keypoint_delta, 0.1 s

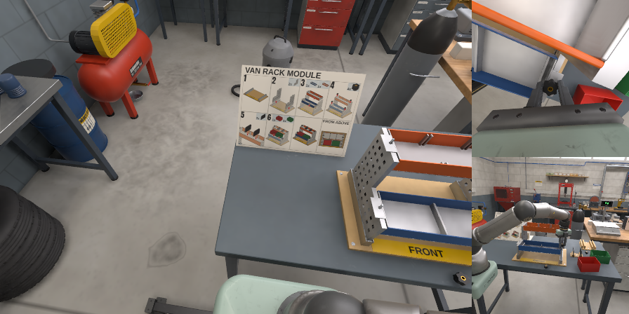R 718 543 228, 0 100 0, 94 0 34, 29. Base. Camera 682, 0 78 63, 100 0 0

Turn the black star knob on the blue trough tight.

R500501501526500519473500482 B500500500
